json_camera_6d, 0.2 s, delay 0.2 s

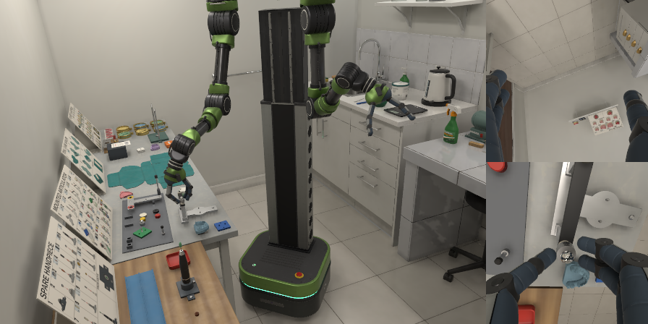R -259 154 1668, 17 87 46, 82 -39 42, 24, tips 0 -21 146, 12 20 146, -12 20 146. L 520 -134 1393, 31 93 -21, 93 -34 -16, 126, tips 0 75 145, 12 -74 147, -12 -74 147. Base. Camera 1705, -8 -91 -40
{"right": {"position": [-0.259, 0.154, 1.668], "rotation": [-0.545, -0.302, 0.782, 0.820, -0.386, 0.423], "gripper": 0.024, "thumb": [0.000, -0.021, 0.146], "index": [0.012, 0.020, 0.146], "middle": [-0.012, 0.020, 0.146]}, "left": {"position": [0.520, -0.134, 1.393], "rotation": [0.224, 0.142, 0.964, 0.925, -0.342, -0.165], "gripper": 0.126, "thumb": [0.000, 0.075, 0.145], "index": [0.012, -0.074, 0.147], "middle": [-0.012, -0.074, 0.147]}, "base": [0.000, 0.000, 0.000]}

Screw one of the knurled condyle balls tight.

{"right": {"position": [-0.260, 0.155, 1.667], "rotation": [-0.814, -0.170, 0.556, 0.564, -0.461, 0.685], "gripper": 0.024, "thumb": [0.000, -0.020, 0.146], "index": [0.012, 0.020, 0.146], "middle": [-0.012, 0.020, 0.146]}, "left": {"position": [0.520, -0.134, 1.393], "rotation": [0.224, 0.142, 0.964, 0.925, -0.341, -0.164], "gripper": 0.126, "thumb": [0.000, 0.075, 0.145], "index": [0.012, -0.074, 0.147], "middle": [-0.012, -0.074, 0.147]}, "base": [0.000, 0.000, 0.000]}
